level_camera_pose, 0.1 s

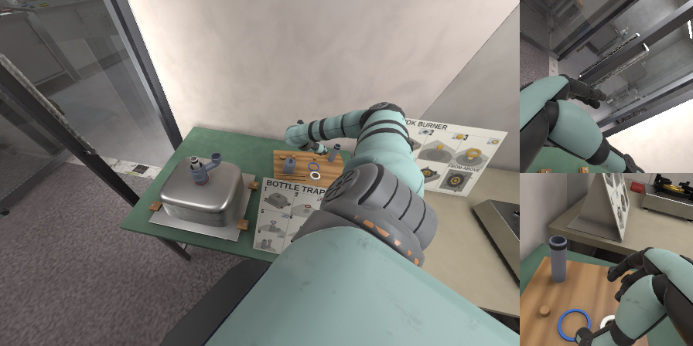R 280 558 590, 20 84 50, 93 -1 -36, 43, tips 13 1 100, 13 78 101, 5 36 63. L -436 275 136, 32 -10 94, 90 -27 -33, 81, tips 13 10 103, 18 -89 104, 3 -89 105. Base. Head -46 49. Camera 708, 3 78 63, 100 -4 0
R570640398520584550593499464043t500500500i500500500m500500500 L391569284532490594590473467081t500500500i500500500m500500500 B500500500 E500500

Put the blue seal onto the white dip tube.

R574652397513583554597500478043t500499500
